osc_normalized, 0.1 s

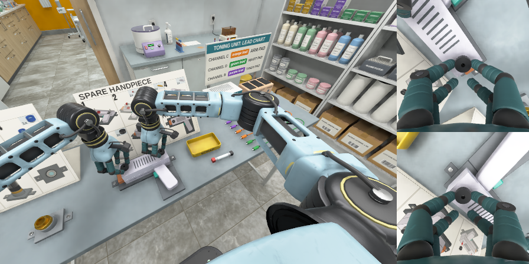R 506 -70 80, 5 6 -100, -73 68 0, 22, tips 19 -19 131, 19 20 131, -19 15 131, -19 -15 131. L 504 68 76, -5 -6 -100, -79 61 0, 23, tips 19 19 131, 19 -19 131, -19 -16 131, -19 16 131. Base. Camera 125 -40 534, 61 -34 -72, -49 -87 0

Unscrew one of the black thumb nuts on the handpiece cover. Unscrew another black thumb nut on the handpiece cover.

[-0.017, 0.012, 0.000, 0.006, -0.005, 0.333, 0.92, 0.000, 0.026, -0.014, 0.000, -0.046, -0.028, 0.000, -0.046, -0.026, 0.000, 0.046, -0.026, -0.021, 0.007, 0.003, -0.009, 0.005, 0.335, 0.92, 0.000, -0.032, -0.013, 0.000, 0.049, -0.026, 0.000, 0.044, -0.019, 0.000, -0.044, -0.019, 0.000, 0.000, 0.000]
